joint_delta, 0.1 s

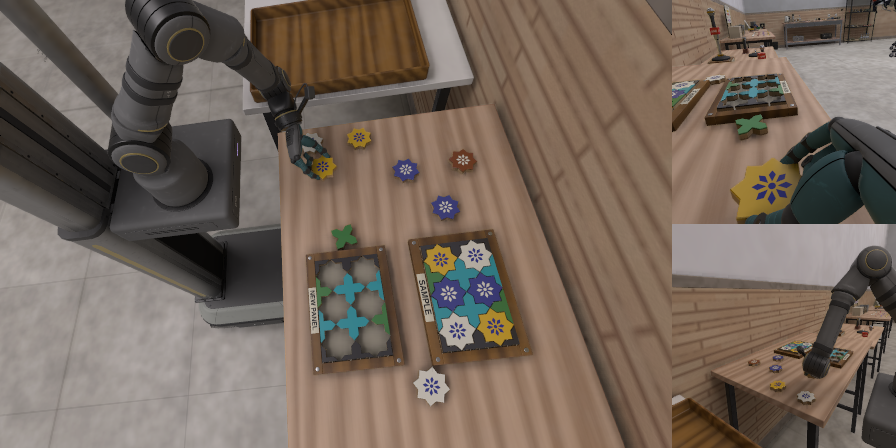R joints -3 33 32 129 107 -80 44, 394 11 905, 66 -34 -67, -46 -89 0, 32, tips 13 8 105, 12 69 105, 6 37 55. Torso joints 561. Base. Camera 445 -450 1586, -4 41 -91, 99 -9 -8

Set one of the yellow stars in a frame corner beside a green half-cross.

R574440456557427575465485t501517498i502483497m500500498
